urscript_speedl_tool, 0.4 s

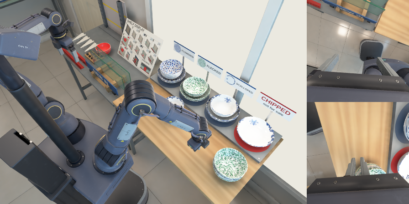R 176 943 481, 14 98 13, 75 -20 63, 13. L -491 701 906, 0 100 0, 83 0 -56, 110. Base. Camera 1084, -4 78 63, 100 5 0

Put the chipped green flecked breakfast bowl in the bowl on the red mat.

speedl(in_tool([-0.209, -0.093, -0.014, 0.01, -0.03, 0.14]), a=5) # right
rq_move(225) # right
speedl(in_tool([-0.001, 0.001, 0.000, 0.00, 0.00, 0.00]), a=5) # left
rq_move(0) # left
set_base([0.000, 0.000, 0.000])
